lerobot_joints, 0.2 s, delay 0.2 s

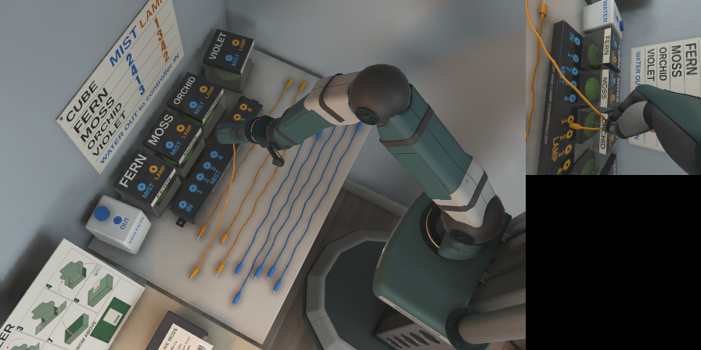R joints -3 43 115 -30 -53, 646 13 180, 42 -46 -78, 74 67 0, 0, tips 15 40 125, 16 52 126, 7 45 64. Torso joints 725. Base. Camera 253 469 1361, 19 -31 -93, -83 -56 2
{"j1.pos": -3.0, "j2.pos": 43.4, "j3.pos": 115.3, "j4.pos": -30.1, "j5.pos": -52.6, "grip.pos": 0, "thumb_x.pos": 15.3, "thumb_y.pos": 40.5, "thumb_z.pos": 124.6, "index_x.pos": 16.5, "index_y.pos": 51.9, "index_z.pos": 125.7, "middle_x.pos": 6.5, "middle_y.pos": 45.0, "middle_z.pos": 63.5, "t1.pos": 724.9, "forward.pos": 0.0, "left.pos": 0.0, "turn_left.pos": 0.0}

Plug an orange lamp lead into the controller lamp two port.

{"j1.pos": -0.4, "j2.pos": 41.1, "j3.pos": 116.3, "j4.pos": -26.8, "j5.pos": -49.6, "grip.pos": 0, "thumb_x.pos": 15.4, "thumb_y.pos": 48.9, "thumb_z.pos": 121.8, "index_x.pos": 17.6, "index_y.pos": 43.5, "index_z.pos": 123.0, "middle_x.pos": 6.6, "middle_y.pos": 44.3, "middle_z.pos": 63.2, "t1.pos": 724.8, "forward.pos": 0.0, "left.pos": 0.0, "turn_left.pos": 0.0}
